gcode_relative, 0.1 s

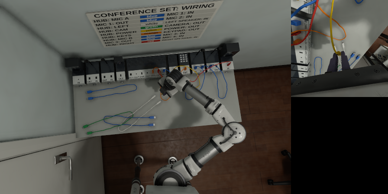R 677 12 139, -18 15 -97, -76 -65 4, 12. Base. Camera 489 109 1319, 13 1 -99, 4 -100 0

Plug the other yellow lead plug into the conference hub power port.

G91 G1 X17.8 Y15.9 Z6.7 A-4.9 B-4.4 C-0.3 S0.4
